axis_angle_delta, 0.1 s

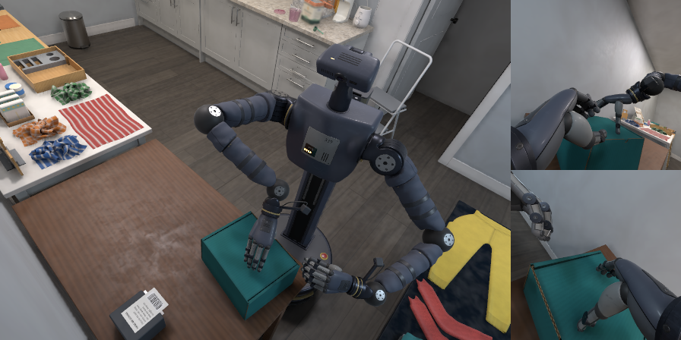R 502 27 156, 12 3 -99, 96 25 12, 96, tips 15 -11 123, 21 105 124, 4 106 125, -13 107 122, -28 104 102. L 450 169 187, -12 -98 -19, -76 21 -62, 35, tips 15 -22 124, 21 -72 125, 4 -72 126, -13 -73 122, -28 -74 109. Base. Camera 993 201 1057, -63 -32 -71, -55 83 11

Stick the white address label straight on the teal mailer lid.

right position: 0.1 0.0 0.5; rotation: 0.26 -0.96 0.12 0.1; thumb: 0.0 0.4 0.1; index: 0.0 -0.6 0.1; middle: 0.0 -0.4 0.0; ring: 0.0 -0.3 0.0; little: 0.0 -0.2 0.1
left position: 0.0 0.0 0.0; gripper: 3.5; thumb: 0.0 0.0 0.0; index: 0.0 0.0 0.0; middle: 0.0 0.0 0.0; ring: 0.0 0.0 0.0; little: 0.0 0.0 0.0
base: 0.0 0.0 0.0
